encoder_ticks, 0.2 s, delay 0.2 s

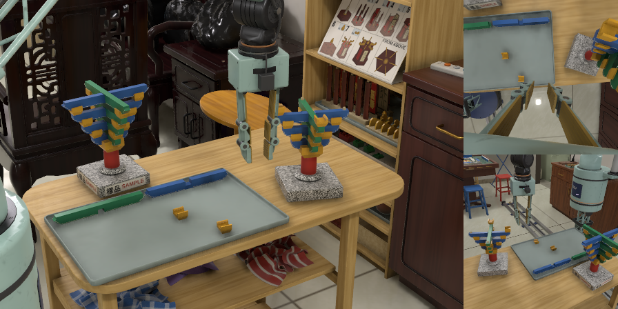R joints -22 50 102 0 27 -56, 761 292 200, 1 0 -100, 98 -21 1, 39. Torso joints 227. Base. Camera -79 -1015 923, 46 78 -43, 86 -51 -1
1800,2621,3213,2047,2353,1411,39,227,0,0,2048

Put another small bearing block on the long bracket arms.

1780,2662,3302,2060,2229,1372,39,227,0,0,2048
